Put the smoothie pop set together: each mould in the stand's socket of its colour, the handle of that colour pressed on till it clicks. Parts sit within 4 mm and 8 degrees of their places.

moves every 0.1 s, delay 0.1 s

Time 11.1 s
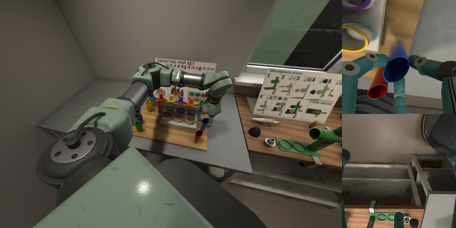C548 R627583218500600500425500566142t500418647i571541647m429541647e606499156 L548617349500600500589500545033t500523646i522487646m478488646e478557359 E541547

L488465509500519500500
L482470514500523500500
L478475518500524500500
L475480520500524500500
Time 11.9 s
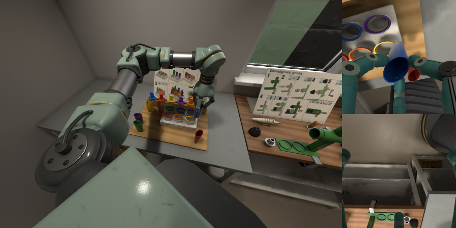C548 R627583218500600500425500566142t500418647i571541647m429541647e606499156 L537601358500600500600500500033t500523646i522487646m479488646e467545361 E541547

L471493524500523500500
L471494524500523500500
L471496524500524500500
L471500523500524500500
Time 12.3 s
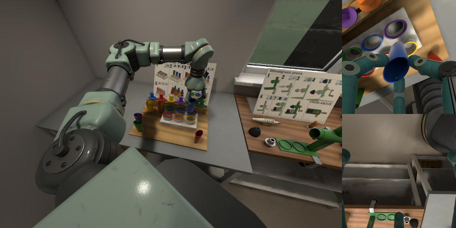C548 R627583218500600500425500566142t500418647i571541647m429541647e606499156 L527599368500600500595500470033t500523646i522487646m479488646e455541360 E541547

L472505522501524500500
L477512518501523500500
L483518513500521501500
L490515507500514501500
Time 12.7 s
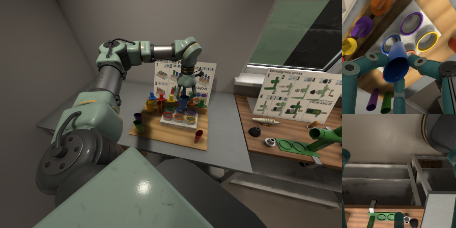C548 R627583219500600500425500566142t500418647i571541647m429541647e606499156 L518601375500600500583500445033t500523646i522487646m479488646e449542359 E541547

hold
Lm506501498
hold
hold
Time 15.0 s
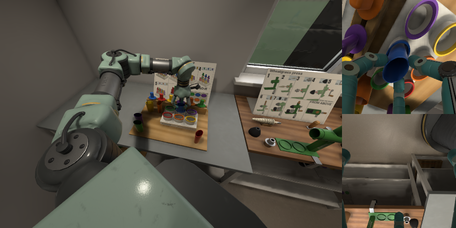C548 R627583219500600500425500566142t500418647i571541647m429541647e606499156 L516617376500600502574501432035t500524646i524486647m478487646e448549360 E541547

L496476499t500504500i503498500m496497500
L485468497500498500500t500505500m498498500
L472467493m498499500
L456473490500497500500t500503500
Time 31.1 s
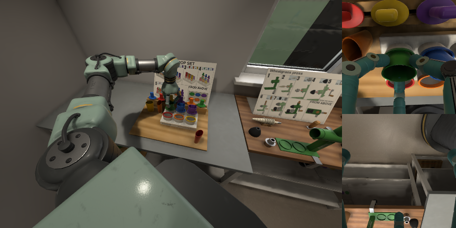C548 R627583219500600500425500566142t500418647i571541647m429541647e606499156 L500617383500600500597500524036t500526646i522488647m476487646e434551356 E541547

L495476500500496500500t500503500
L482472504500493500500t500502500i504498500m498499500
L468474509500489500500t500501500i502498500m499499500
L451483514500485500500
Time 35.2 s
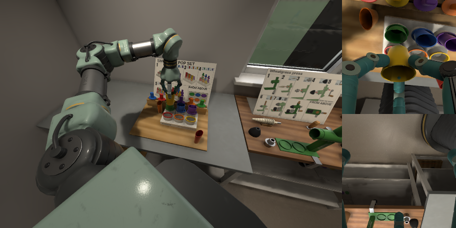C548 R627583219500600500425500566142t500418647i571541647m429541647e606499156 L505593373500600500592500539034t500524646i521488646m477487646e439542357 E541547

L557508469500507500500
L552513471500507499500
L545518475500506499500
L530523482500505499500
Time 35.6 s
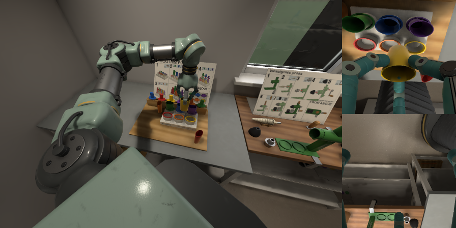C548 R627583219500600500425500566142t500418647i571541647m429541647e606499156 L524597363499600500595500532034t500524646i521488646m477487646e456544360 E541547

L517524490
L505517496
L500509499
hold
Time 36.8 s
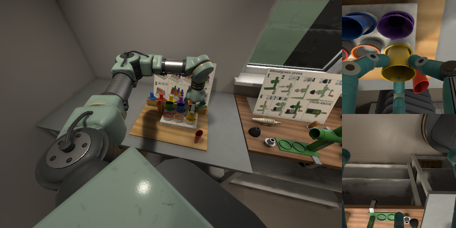C548 R627583219500600500425500566142t500418647i571541647m429541647e606499156 L530613360500600500597500525034t500524646i521488646m477487646e460552361 E541547

L499515499
L499510499
L499505500i497500499m505502498
L499502500
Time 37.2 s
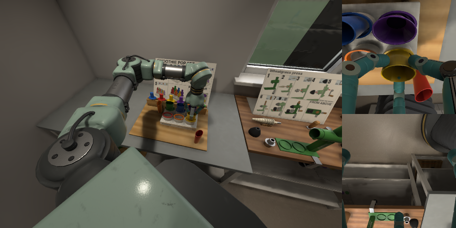C548 R627583218500600500425500566142t500418647i571541647m429541647e606499156 L530617360500600500597500525034t500524646i522488646m477487646e460555361 E541547

hold
hold
L499498499m504502499
L499497499t500499500i499500500m501501500
Lt500501500i501500500m499500500
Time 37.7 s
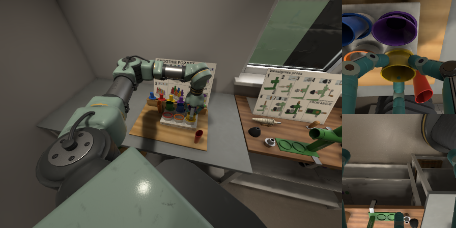C548 R627583219500600500425500566142t500418647i571541647m429541647e606499156 L530617360500600500597500525034t500524646i522488646m478487646e460555361 E541547

L499495500t500502500i502499500m498499500
L499487499500498500500t500504500i503498500m497498500
L500477498500495500500i503498500
L501470494500489500500t500503500
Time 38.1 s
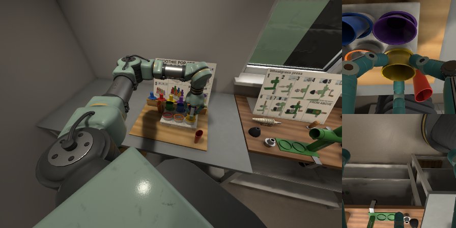C548 R627583218500600500425500566142t500418647i571541647m429541647e606499156 L530616360500600500597500525038t500526646i524487646m476486646e460554361 E541547

L502469488500484500500t500503500i502499500
L505473480500480500500i501499500m499500500
L507480473500479500500t500502501i501499500
L509489468500478500500
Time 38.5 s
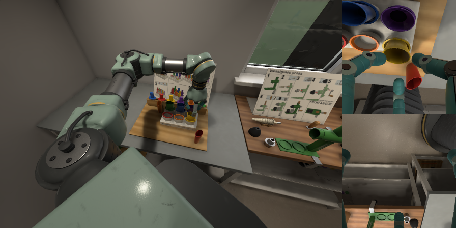C548 R627583218500600500425500566142t500418647i571541647m429541647e606499156 L531606356500600500591500540044t500530646i526485646m474485647e461550361 E541547

L510496465500478500500
L510502464500478500500
L510506465500479500500
L509512467499479500500
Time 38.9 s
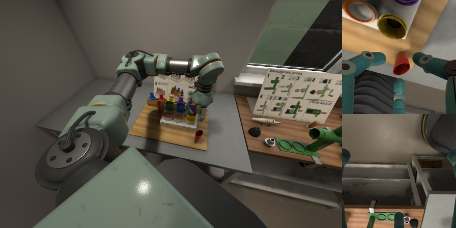C548 R627583219500600500425500566142t500418647i571541647m429541647e606499156 L535604346500600501578500562046t500531647i527485646m473485647e467551361 E541547

L508517471499479500500
L505522478500480500500
L503524485500482500500
L501517492500488499500
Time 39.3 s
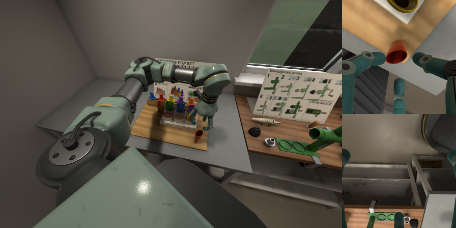C548 R627583219500600500425500566142t500418647i571541647m429541647e606499156 L538611335499600500559500581046t500531647i527485646m473485647e473559360 E541547

hold
hold
L498500500
L498499500500500500500
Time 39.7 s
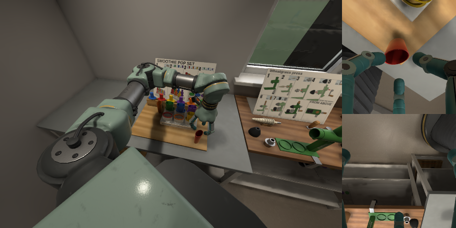C548 R627583219500600500425500566142t500418647i571541647m429541647e606499156 L539614334500600500552500585046t500531647i527485646m473485647e474561360 E541547

hold
L499499500
L499500500
L499508500500499500500
L498517501500497500500
L498525500
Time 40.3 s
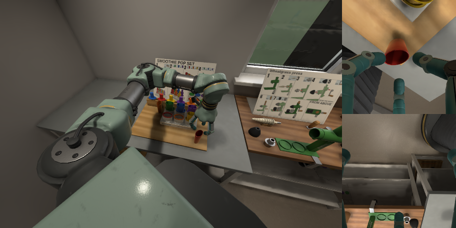C548 R627583219500600500425500566142t500418647i571541647m429541647e606499156 L538615334500600500552500586046t500531647i527485646m473485647e473562360 E541547

L498527500t500495500i497502500m504502500
L499522500t500494500i496502500
L499515500t500494500i496502500m504502500
Lt500495500i496502500m504502500
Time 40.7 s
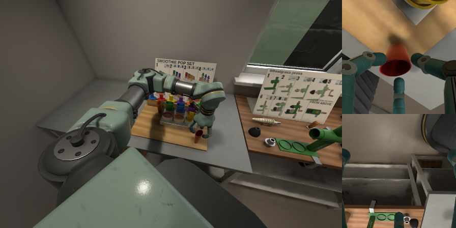C548 R627583219500600500425500566142t500418647i571541647m429541647e606499156 L538624334500600500550500587038t500526647i524486646m476487647e473568359 E541547

Li496502500m504502500
L499500500t500498499i499501499m502501499
L498498500500501500500t500496498i495503498m506503498
L497487501500504500500t500494498i493504497m507504497
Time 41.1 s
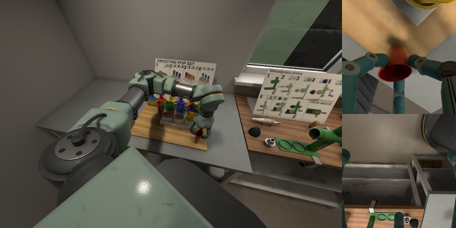C548 R627583219500600500425500566142t500418647i571541647m429541647e606499156 L538625334500600500550500587033t500523647i522487646m478488647e473568359 E541547

L494474504500509500500t500494498
L487464510500515500500
L479461516500520500500m507504497
L470464522500523500500
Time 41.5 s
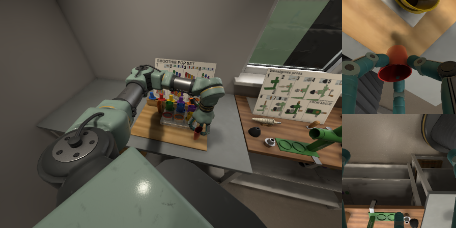C548 R627583219500600500425500566142t500418647i571541647m429541647e606499156 L535616337500600500562500578032t500522646i522488646m479488646e469561360 E541547

L465469526500524500500
L462474529500525500500
L461477531500525500500
L460480532500525500500
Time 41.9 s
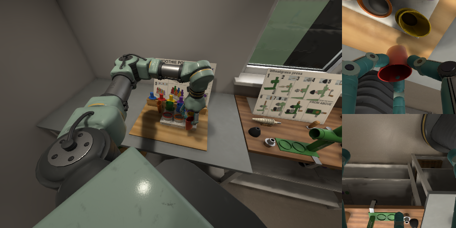C548 R627583219500600500425500566142t500418647i571541647m429541647e606499156 L523607346500600500582500558032t500522646i522488646m479488646e455552361 E541547

L460482532500525500500
L459485532500525500500
L459487532500524500500
L459491532500524501500
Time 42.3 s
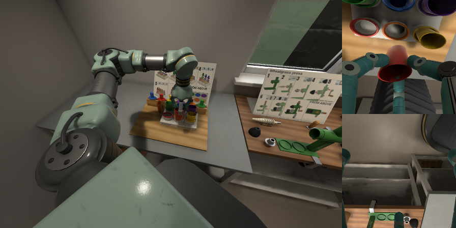C548 R627583219500600500425500566142t500418647i571541647m429541647e606499156 L510602357500600500595500532032t500522646i522488646m479488646e439547358 E541547

L461496531500524501500
L468506525500522501500i492503497
L477513518500518500500
L487512509
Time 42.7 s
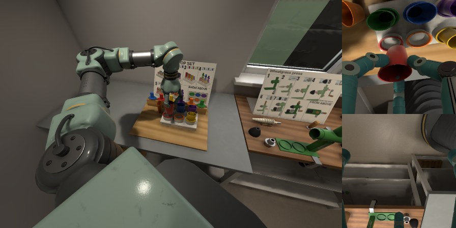C548 R627583219500600500425500566142t500418647i571541647m429541647e606499156 L500602366500600500600500509032t500522646i522488646m479488646e431546355 E541547

L494507504501505500500
hold
hold
hold
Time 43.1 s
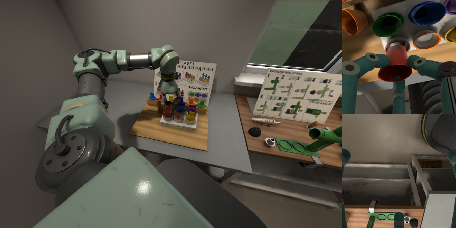C548 R627583219500600500425500566142t500418647i571541647m429541647e606499156 L498605368500600500600500503032t500522646i522487646m479488646e428547354 E541547

L499504498500502500500
L500511497500504500500
L500520497
L500524498
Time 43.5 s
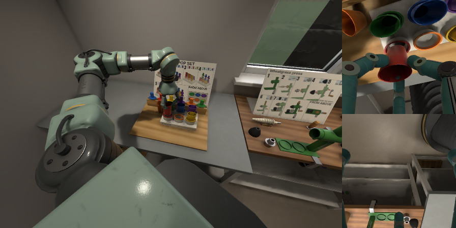C548 R627583219500600500425500566142t500418647i571541647m429541647e606499156 L498608367500600500600500500032t500522646i522487646m479488646e429549354 E541547

L499524499
L499521499
L499516499
L499511499
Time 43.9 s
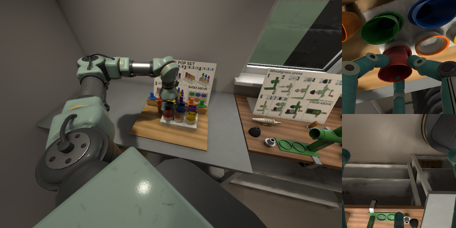C548 R627583219500600500425500566142t500418647i571541647m429541647e606499156 L498616367500600500600500499032t500522646i522487646m479488646e429552354 E541547

hold
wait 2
L500499499t500498499i497501499m504502499
L500498499t500500501i499500500m501500500
L500497500t500502500i501499500m499499500
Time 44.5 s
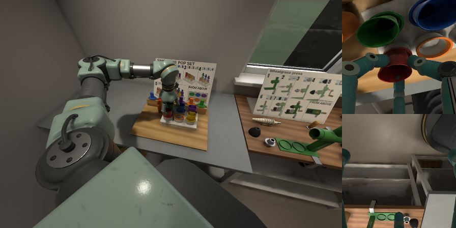C548 R627583219500600500425500566142t500418647i571541647m429541647e606499156 L498617367500600500600500499033t500523647i522487646m478488646e429552354 E541547

L499495500t500503500i502499500m498499500
L499487500500498500500t500504500i503498500m497498500
L498478500500494500500t500506500i505497500m496497500
L496470504500488500500t500505500i503498500m497498500
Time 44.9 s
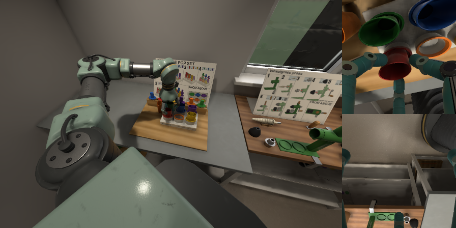C548 R627583219500600500425500566142t500418647i571541647m429541647e606499156 L498615367500600500600500500039t500526647i524486646m476486647e429552354 E541547

L493468509500483500500
L489473517500480500500
L485480523500479500500
L482489528500479500500
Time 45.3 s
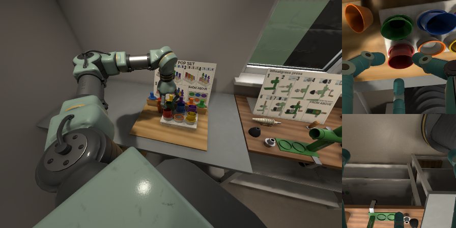C548 R627583219500600500425500566142t500418647i571541647m429541647e606499156 L495605372500600500597500522046t500531647i527484646m473485647e427548353 E541547

L480496530500478500500
L480502531500478500500
L480506530501478500500
L481512528501479500500
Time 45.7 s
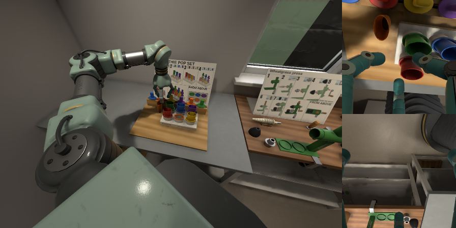C548 R627583219500600500425500566142t500418647i571541647m429541647e606499156 L488605383500600500589500546046t500531647i527484646m473484647e425549352 E541547

L483517525501479500500
L487522519500480500500
L491523512500482500500
L496517505500488500500
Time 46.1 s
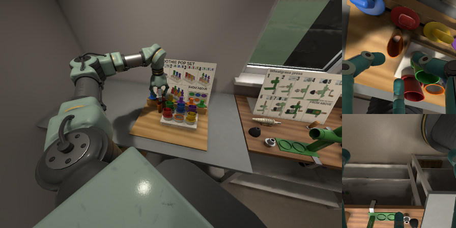C548 R627583219500600500425500566142t500418647i571541647m429541647e606499156 L484612390500600500575500566046t500531647i527484646m473484647e424552352 E541547

hold
hold
L500499499
hold
hold
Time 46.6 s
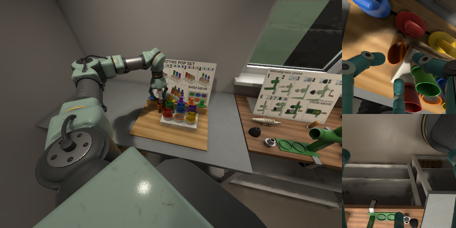C548 R627583219500600500425500566142t500418647i571541647m429541647e606499156 L483614390500600500572500570046t500531647i527484646m473484647e424553352 E541547

L499507500501501500500
L498516501501502500500
L498525501500502500500
L498527500t500495500i497502500m504502500
L499522499m504503500
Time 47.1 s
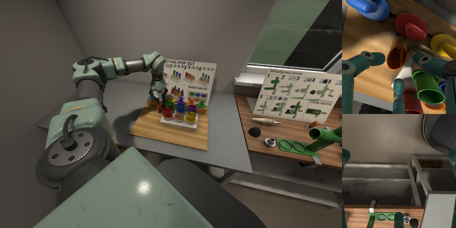C548 R627583219500600500425500566142t500418647i571541647m429541647e606499156 L483620391500600500573500569046t500530647i527484646m473485647e424555352 E541547

L500514499t500495500i496502500m504503500
L500507499t500495500i496502500m504503500
Li496502500m504502500
Lt500499500i499501500m502500500
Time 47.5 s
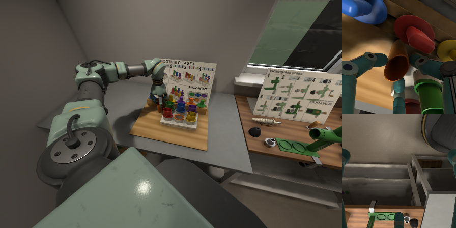C548 R627583219500600500425500566142t500418647i571541647m429541647e606499156 L483626391500600500573500568035t500524647i523486647m478488647e425557352 E541547

L500497499t500496498i495503498m505502498
L499488499t500495498i493504497m507504497
L500477499500499500500t500495498
L500467499501493500500m506503497
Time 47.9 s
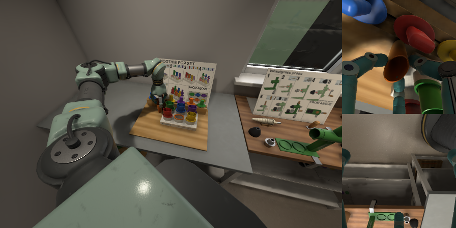C548 R627583219500600500425500566142t500418647i571541647m429541647e606499156 L483624391500600500573500568033t500523647i523487646m479488646e425556352 E541547

L501464498500485500500
L501463497500479500500t500497499i496503499m504501499
L502464496500477500500i496503498
L504464495500477500500
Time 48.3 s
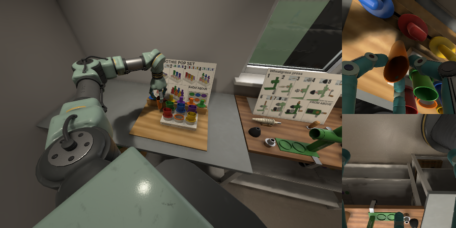C548 R627583219500600500425500566142t500418647i571541647m429541647e606499156 L483614391500600500563500577033t500523646i523487646m479489646e424553352 E541547

L506465493500476500500
L509466491500476500500
L511468489500476500500
L514470486500477500500
